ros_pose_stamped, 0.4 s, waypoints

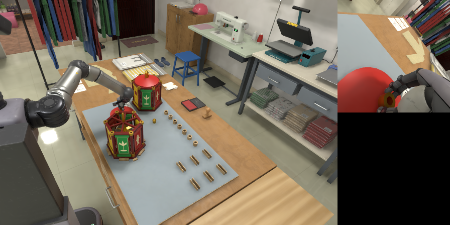R 448 -448 53, 1 0 -100, 97 24 1, 21, tips 13 18 105, 20 51 105, 5 52 105, -8 34 55. Base. Camera -678 -357 931, 73 -27 -63, -31 -95 5
pose: {position: {x: 0.4485, y: -0.4484, z: 0.0528}, orientation: {x: 0.617, y: 0.787, z: 0.003, w: 0.001}}
gripper: {position: 0.0206}
thumb: {thumb_x: 0.0128, thumb_y: 0.0184, thumb_z: 0.1048}
index: {index_x: 0.0199, index_y: 0.0513, index_z: 0.1055}
middle: {middle_x: 0.0055, middle_y: 0.0519, middle_z: 0.1054}
ring: {ring_x: -0.0080, ring_y: 0.0336, ring_z: 0.0549}
base: {forward: 0.0000, left: 0.0000, turn_left: 0.000}

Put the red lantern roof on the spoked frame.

pose: {position: {x: 0.4476, y: -0.4482, z: 0.0778}, orientation: {x: 0.617, y: 0.787, z: 0.003, w: 0.001}}
gripper: {position: 0.0047}
thumb: {thumb_x: 0.0128, thumb_y: 0.0284, thumb_z: 0.1028}
index: {index_x: 0.0189, index_y: 0.0463, index_z: 0.1035}
middle: {middle_x: 0.0054, middle_y: 0.0474, middle_z: 0.1034}
ring: {ring_x: -0.0080, ring_y: 0.0336, ring_z: 0.0516}
base: {forward: -0.0001, left: -0.0001, turn_left: 0.000}
